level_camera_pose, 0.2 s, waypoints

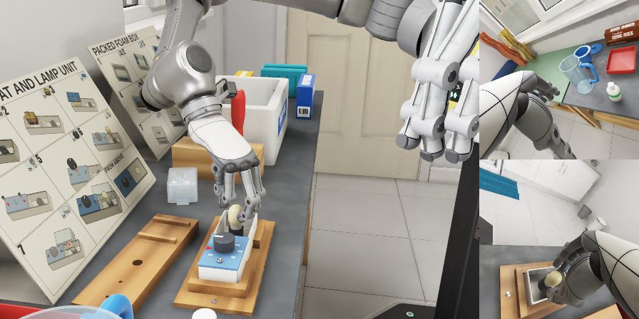R -6 367 704, 0 100 0, 62 0 -78, 37, tips 14 24 135, 26 77 135, 7 78 135, -11 44 71. L 169 103 334, 0 100 0, 82 0 57, 104, tips 9 10 133, 25 -112 135, 6 -113 135, -11 -113 131. Base. Camera 443, 0 38 93, 100 0 0
R498592426500600500562500422037t500500500i500500500m500500500r500500500 L542526334500600500582500557104t500500500i500500500m500500500r500500500 B500500500

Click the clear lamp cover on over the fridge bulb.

R498585426500600500598500479038i500501501
